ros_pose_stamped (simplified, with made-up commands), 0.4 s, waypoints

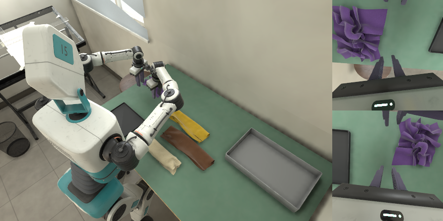R 567 27 53, 4 22 -97, 96 -28 -2, 31. L 608 192 52, 2 14 -99, -100 -1 -2, 30. Base. Camera -154 -631 1025, 50 41 -76, 56 -82 -7
right_pose: {position: {x: 0.5674, y: 0.0268, z: 0.0531}, orientation: {x: -0.796, y: -0.594, z: -0.084, w: 0.075}}
right_gripper: {position: 0.0306}
left_pose: {position: {x: 0.6079, y: 0.1923, z: 0.0520}, orientation: {x: -0.710, y: 0.701, z: 0.041, w: 0.057}}
left_gripper: {position: 0.0295}
base: {forward: 0.0000, left: 0.0000, turn_left: 0.000}

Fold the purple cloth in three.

right_pose: {position: {x: 0.5905, y: 0.0460, z: 0.0443}, orientation: {x: -0.811, y: -0.569, z: -0.102, w: 0.093}}
right_gripper: {position: 0.0336}
left_pose: {position: {x: 0.6412, y: 0.1983, z: 0.0441}, orientation: {x: -0.709, y: 0.700, z: 0.046, w: 0.072}}
left_gripper: {position: 0.0335}
base: {forward: 0.0001, left: 0.0000, turn_left: 0.000}
